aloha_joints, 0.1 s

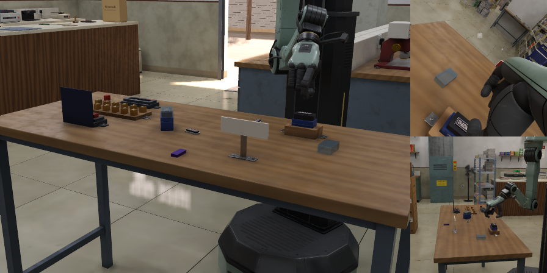R joints -55 -9 135 -18 -87 23, 356 309 111, 8 6 -100, 89 44 9, 28, tips 22 24 129, 22 89 130, 8 52 89, -13 48 80. Torso joints 651. Base. Camera 1446 1113 403, -63 -72 -29, -75 66 1
[-0.955, -0.149, 2.353, -0.312, -1.525, 0.403, 0.24, 0.022, 0.024, 0.129, 0.022, 0.089, 0.130, 0.008, 0.052, 0.089, -0.013, 0.048, 0.080, 0.651, 0.000, 0.000, 0.000]

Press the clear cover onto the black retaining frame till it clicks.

[-0.890, -0.131, 2.374, -0.183, -1.467, 0.236, 0.25, 0.022, 0.023, 0.129, 0.022, 0.089, 0.130, 0.008, 0.053, 0.089, -0.013, 0.048, 0.080, 0.651, 0.000, 0.000, 0.000]
